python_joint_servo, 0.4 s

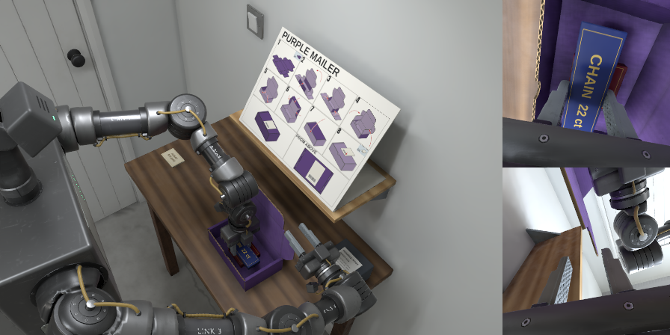R joints 62 23 -72 38 -62 78 17, 602 -125 219, -9 99 14, -99 -11 12, 40. L joints 86 -6 -120 78 -61 2 91, 493 -4 56, 0 1 -100, 99 10 0, 44. Torso joints 815. Base. Camera 181 -644 1212, 32 59 -74, 88 -48 0
right.servo_j([1.078, 0.405, -1.256, 0.663, -1.084, 1.356, 0.296])
right.gripper.move(0.040)
left.servo_j([1.492, -0.109, -2.094, 1.355, -1.057, 0.030, 1.595])
left.gripper.move(0.044)
torso.move(0.815)
base.move(0.000, 0.000, 0.000)

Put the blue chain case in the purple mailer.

right.servo_j([1.080, 0.403, -1.262, 0.659, -1.078, 1.362, 0.299])
left.servo_j([1.444, -0.122, -2.116, 1.295, -1.032, 0.017, 1.560])
left.gripper.move(0.057)
